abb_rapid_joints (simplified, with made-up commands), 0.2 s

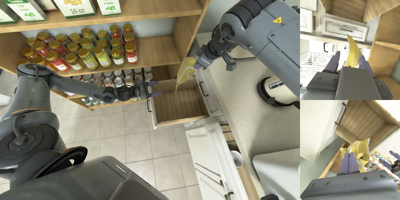R joints 115 5 -109 67 -71 19 70, 624 3 1025, 25 13 -96, -97 10 -24, 5. L joints 58 69 -104 125 27 -10 -122, 481 136 886, 72 -67 -18, 68 73 0, 60. Torso joints 563. Base. Head 31 69. Camera 208 29 1430, 31 19 -93, 52 -85 0
T_ROB_R: MoveAbsJ [114.6,4.8,-108.6,67.0,-70.5,19.5,70.0], v10, fine, tool0;
T_ROB_R: g_MoveTo 4.9;
T_ROB_L: MoveAbsJ [57.8,68.6,-104.1,124.7,26.6,-9.6,-122.5], v10, fine, tool0;
T_ROB_L: g_MoveTo 59.8;
Set_torso [562.7];
Set_base [0.0,0.0,0.0];
Set_head [31.4,68.8];

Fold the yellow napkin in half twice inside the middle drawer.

T_ROB_R: MoveAbsJ [114.6,4.9,-108.6,67.0,-70.5,19.5,70.0], v10, fine, tool0;
T_ROB_R: g_MoveTo 6.8;
T_ROB_L: MoveAbsJ [56.3,62.9,-103.2,124.0,28.2,-18.6,-123.4], v150, fine, tool0;
T_ROB_L: g_MoveTo 49.8;
